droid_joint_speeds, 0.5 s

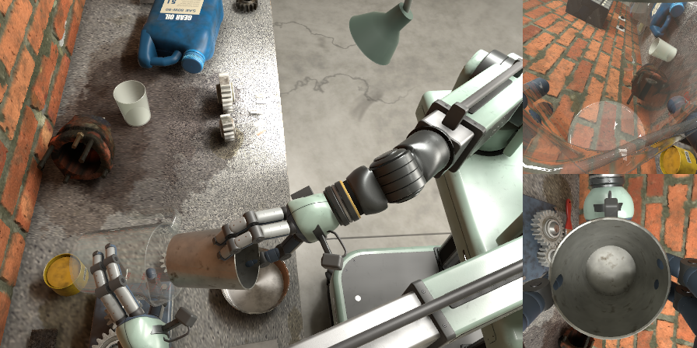R joints -42 109 34 -32 -47 34, 588 183 378, 89 27 -37, 36 8 93, 81, tips 0 -50 145, 12 48 146, -12 47 147. L joints 20 90 260 88 -92 -68, 763 168 312, 30 -95 -3, -37 -9 -93, 102, tips 0 60 146, 12 -60 147, -12 -59 147. Torso joints 672. Camera 573 446 996, -3 -54 -84, -100 5 0

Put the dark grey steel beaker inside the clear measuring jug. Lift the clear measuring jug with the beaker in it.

[0.01, -0.01, -0.002, 0.00, 0.03, -0.01, 0.48, 0.000, 0.000, 0.000, 0.000, 0.000, 0.000, 0.000, 0.000, 0.000, 0.00, 0.00, -0.002, 0.00, 0.00, 0.00, 0.30, 0.000, 0.000, 0.000, 0.000, 0.000, 0.000, 0.000, 0.000, 0.000, 0.000]
